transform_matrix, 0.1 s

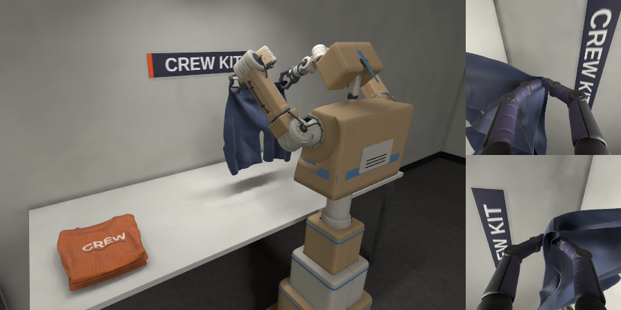R 602 -166 1398, 88 0 -47, -47 0 -88, 0, tips 0 0 144, 0 16 144. L 602 163 1400, 88 0 -47, 47 0 88, 0, tips 0 6 146, 0 -9 145. Base. Camera -647 979 1633, 77 -51 -37, -55 -83 1
right matrix: -0.005 -0.472 0.882 0.602 -1.000 0.002 -0.005 -0.166 0.001 -0.882 -0.472 1.398; gripper: 0.000; thumb: 0.000 0.000 0.144; index: 0.000 0.016 0.144
left matrix: -0.004 0.467 0.884 0.602 1.000 0.000 0.004 0.163 0.002 0.884 -0.467 1.400; gripper: 0.000; thumb: 0.000 0.006 0.146; index: 0.000 -0.009 0.145
base: 0.000 0.000 0.000

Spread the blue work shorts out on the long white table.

right matrix: -0.004 -0.470 0.883 0.602 -1.000 0.001 -0.004 -0.166 0.001 -0.883 -0.470 1.399; thumb: 0.000 0.023 0.128; index: 0.000 -0.019 0.125
left matrix: -0.004 0.466 0.885 0.601 1.000 0.000 0.005 0.163 0.002 0.885 -0.466 1.401; thumb: 0.000 -0.022 0.128; index: 0.000 0.028 0.120
